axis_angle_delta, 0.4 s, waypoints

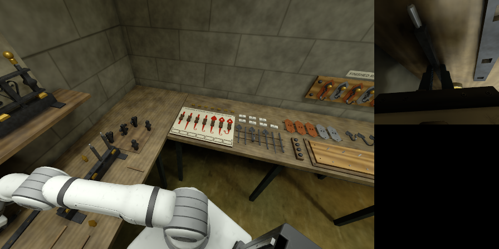R 652 551 19, -5 58 -81, -95 -27 -13, 15. Base. Camera -21 89 774, 48 -53 -70, -74 -67 0

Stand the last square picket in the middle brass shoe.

position: 0.0 0.0 0.7; rotation: 0.26 -0.09 -0.96 0.1; gripper: 0.0
base: 0.0 0.0 0.0
